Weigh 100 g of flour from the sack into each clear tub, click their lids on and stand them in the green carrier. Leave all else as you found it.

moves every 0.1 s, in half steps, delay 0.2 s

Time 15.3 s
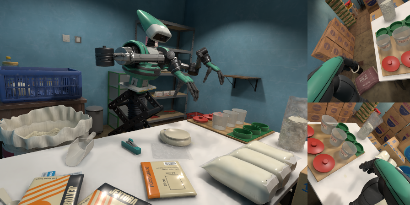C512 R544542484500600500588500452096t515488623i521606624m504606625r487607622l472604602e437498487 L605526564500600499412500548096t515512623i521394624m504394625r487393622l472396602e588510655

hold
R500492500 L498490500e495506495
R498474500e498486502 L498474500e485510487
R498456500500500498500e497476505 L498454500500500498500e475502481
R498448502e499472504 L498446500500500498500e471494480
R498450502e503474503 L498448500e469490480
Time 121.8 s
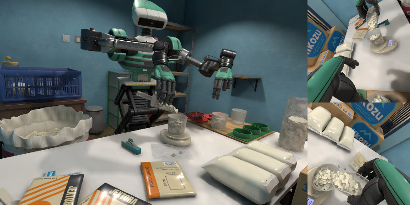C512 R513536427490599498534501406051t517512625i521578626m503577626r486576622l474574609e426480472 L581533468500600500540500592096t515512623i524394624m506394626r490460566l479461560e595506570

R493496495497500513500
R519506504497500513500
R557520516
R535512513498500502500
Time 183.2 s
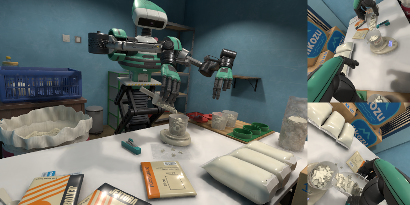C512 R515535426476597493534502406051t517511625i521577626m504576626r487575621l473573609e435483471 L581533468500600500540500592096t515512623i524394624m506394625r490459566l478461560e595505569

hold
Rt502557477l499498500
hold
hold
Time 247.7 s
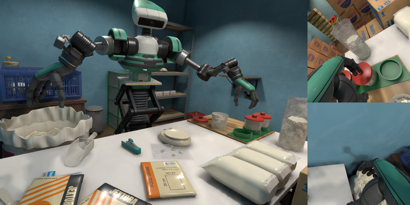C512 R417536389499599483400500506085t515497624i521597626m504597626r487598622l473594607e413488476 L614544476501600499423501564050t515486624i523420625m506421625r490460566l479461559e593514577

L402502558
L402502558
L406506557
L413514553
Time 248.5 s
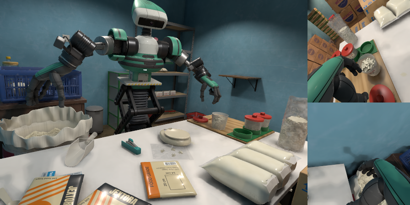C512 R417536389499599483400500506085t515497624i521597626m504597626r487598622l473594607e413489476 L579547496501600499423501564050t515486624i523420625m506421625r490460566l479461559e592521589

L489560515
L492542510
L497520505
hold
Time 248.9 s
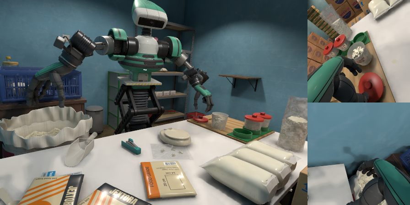C512 R417536389499599483400500506085t515497624i521597626m504597626r487598622l473594607e413489476 L574561501500600500423500564050t515486624i523420625m506421625r490460566l479461559e590523594

hold
L500498500
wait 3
L498498498
hold
hold
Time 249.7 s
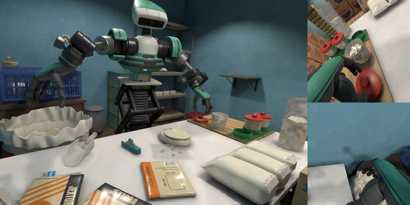C512 R417536389499599483400500506085t515497624i521597626m504597626r487598622l473594607e413488476 L573564501500600500423500564050t515486624i523420625m506421625r490460566l479461559e589524595

hold
L500502500t500496500i500504500m500504500
L502504500t500494500i500503500m500503499
L502508500t500499500i500501500m500502500
L502510500t500496500i500502500m500502500
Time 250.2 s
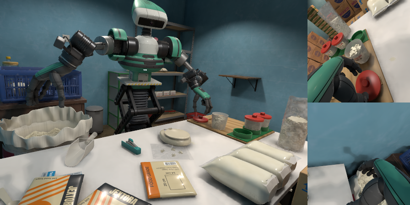C512 R417536389499599483400500506085t515497624i521597626m504597626r487598622l473594607e413488476 L573564501500600500423500564046t515484624i523422625m506423625r490460566l479461559e589524595

L502512500500500502500t501488498i500507499m500507499r500499498l500500498
L502510498t500498500i500501500m500501500r500499500l501500500
L502510498t500501500i500502500m500501500r500500501
L500512500l500500501
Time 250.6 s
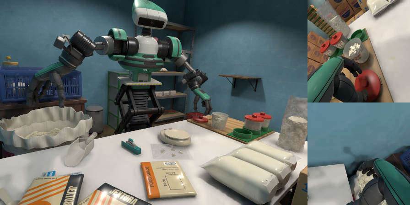C512 R417536389499599483400500506085t515497624i521597626m504597626r487598622l473594607e413488476 L574566501500600500423500564033t516475623i523427625m506428625r490460565l478461558e589525595

L500512500
L502510500
L502510500
L500510500
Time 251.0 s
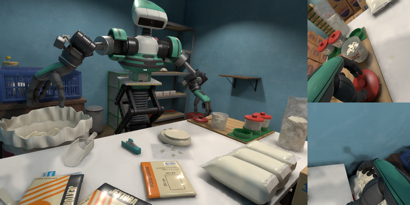C512 R417536389499599483400500506085t515497624i521597626m504597626r487598622l473594607e413488476 L574568501499600500423499564036t515479624i523427625m506427625r490460566l479461559e589525595

L498508500
L500506500
L500504500
L500504500
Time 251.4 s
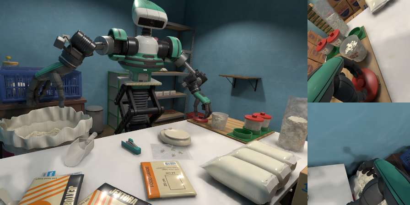C512 R417536389499599483400500506085t515497624i521597626m504597626r487598622l473594607e413488476 L574570500499600500423499564036t515479624i523428625m506427625r490460566l478461559e588526595

L500504500
L500506502
L500500500t500498500
Lt500492499i500503500m500503500r500500498l501500499
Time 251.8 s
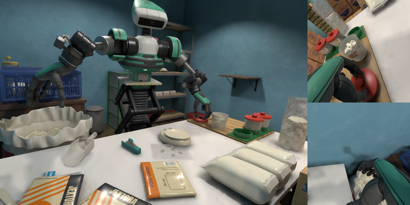C512 R417536389499599483400500506085t515497624i521597626m504597626r487598622l473594607e413488476 L574571500500600500423500564036t515479624i523428625m506427625r490460566l478461559e588526595

L500500500t501487498i500506499m500506499r500500497l501500497
Lt501487497i500507499m500506498r500500497
Lt501492498m500504499r500500497l501500497
Lr500500497
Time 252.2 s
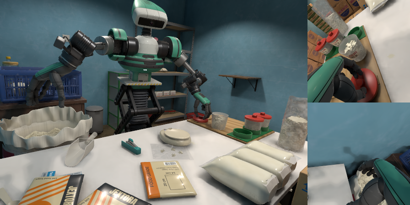C512 R417536389499599483400500506085t515497624i521597626m504597626r487598622l473594607e413489476 L574571500500600500423500564023t516469623i523432625m506432624r490460564l479461557e588526595

Lt500495499i499504499m500505499r500500497l500500498
Lt501487496i499508498m500509497r500500497l500500498
L500498502t501485495i499508498m500509497l500499498
L500488502t501483494i499508498m500510497r500499497l500499498
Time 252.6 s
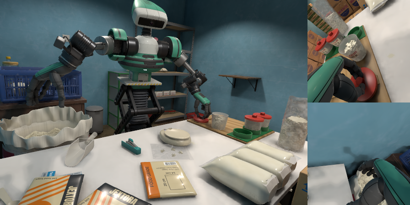C512 R417536389499599483400500506085t515497624i521597626m504597626r487598622l473594607e413488476 L574571500500600500423500564016t516466622i523435624m506433624r490460561l479461555e588526595

L500472500t501486495l500499498
L500448500t500491497i500505499m500507498
L500426500r499499499l500499499
L502414498t500490497i499504499
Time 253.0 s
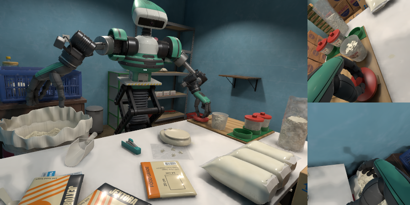C512 R417536389499599483400500506085t515497624i521597626m504597626r487598622l473594607e413488476 L574569501499600500423499564014t516465622i523437624m506435624r490459558l479460552e588526595

L507414492t500487496i499506499m499509497r500499499l500499499
L518432478t500488497i499505499r500499499
L532456460r500498499e509482465
L547480443t500487496i499506499
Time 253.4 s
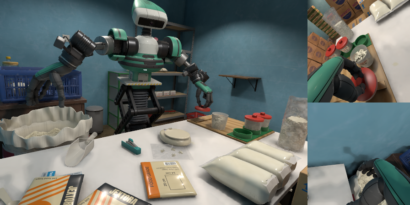C512 R417536389499599483400500506085t515497624i521597626m504597626r487598622l473594607e413488476 L574553500500600500423500564014t516465622i523437624m506435624r490459557l478459551e590523592

L557496433500502500500
L558502428t500485495i499507498m500510497
L555502433t501483493i499508497m500511496
L542502448t501480492i499509497m500512496
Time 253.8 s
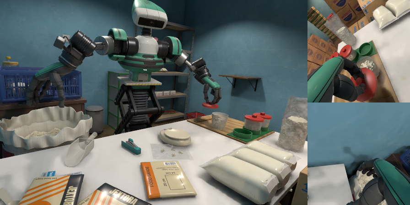C512 R417536389499599483400500506085t515497624i521597626m504597626r487598622l473594607e413488476 L583547490499600500423499564014t516465623i523438625m506435624r490457556l478458551e591520584

L529502465t501479492m500512495
L515502483
Lt500486495i499505498m500510496
Lt500487495
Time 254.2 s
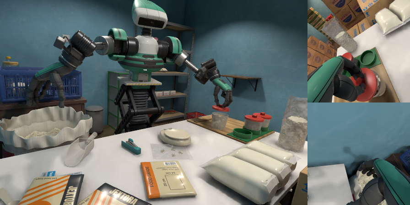C512 R417536389499599483400500505085t515497624i521597626m504597626r487598622l473594607e413488476 L592547479499600501424499565013t516465623i524439625m506435625r490457556l478458551e590519576

hold
Lm500509497
hold
hold
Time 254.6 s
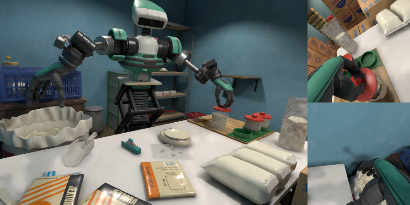C512 R417536389499599483400500506085t515497624i521597626m504597626r487598622l473594607e413488476 L593548478499600500424499565013t516465623i524438625m506435625r490457556l478458551e589519576

L500500502
hold
hold
hold
L502502502497500503500
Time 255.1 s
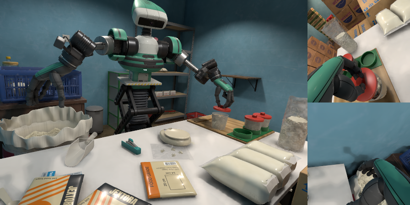C512 R417536389499599483400500506085t515497624i521597626m504597626r487598622l473594607e413488476 L593548478499600500424500564013t516465623i524438625m506435625r490457556l478458551e589519576

L503504503493500508500
L508508507487500517500
L510510508483500524500
L508516509484500522500
L506518507489498515500
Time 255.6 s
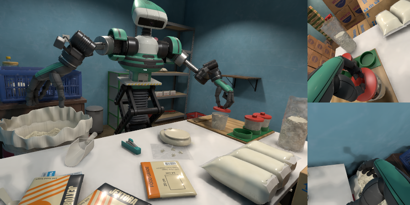C512 R417536389499599483400500505085t515497624i521597626m504597626r487598622l473594607e413488476 L594549479491599494424498565013t516465623i524438625m506435625r490457556l478458551e590520582

L500518502493498508500
L498516498497500503500
L491510494
L488504492502500498500i499504499m500510496
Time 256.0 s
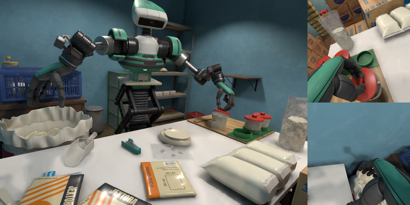C512 R417536389499599483400500506085t515497624i521597626m504597626r487598622l473594607e413488476 L594552479483598487424495564013t516465623i524438625m506435625r490457556l478458551e590521586

L490502492505500493500e499496484
L492504493508500490500
L493504495511500485500
L493504495511500483500
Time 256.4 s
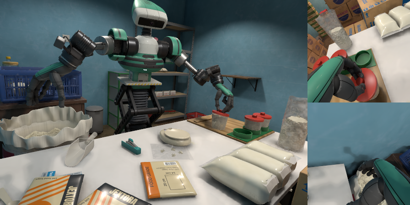C512 R417536389499599483400500506085t515497624i521597626m504597626r487598622l473594607e413488476 L592554478485598488424496565013t516465623i524438625m506435625r490457556l478458551e589521583

L495506497511500483500
L495506497511500485500
L495506497510500490500
L497504497507500492500
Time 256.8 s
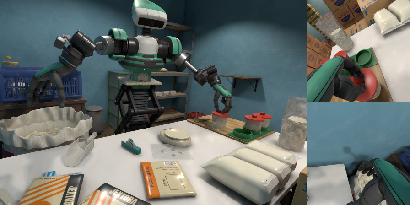C512 R417536389499599483400500506085t515497624i521597626m504597626r487598622l473594607e413488476 L592555477495600495423499564013t516465623i524438625m506435625r490457556l478458551e588521579

Lt500485495i499505499m499510496
Lt500482493i499506498m499512495
Lt501480492i499507498m499513495
Lt501479492i499507498
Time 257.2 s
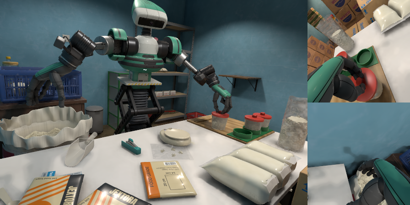C512 R417536389499599483400500506085t515497624i521597626m504597626r487598622l473594607e413488476 L591555477501600500423501564013t516465623i523438625m506435625r490457556l478458551e588521576

hold
L500504500
L500510502
L500514502
L500518500
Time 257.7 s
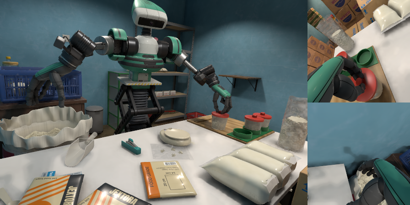C512 R417536389499599483400500506085t515497624i521597626m504597626r487598622l473594607e413488476 L591555477501600500423501564012t516465623i523439625m505436625r490457556l478458551e587521576

L500524500
L500528500
L500530500t502480492i499508497m501511496
hold
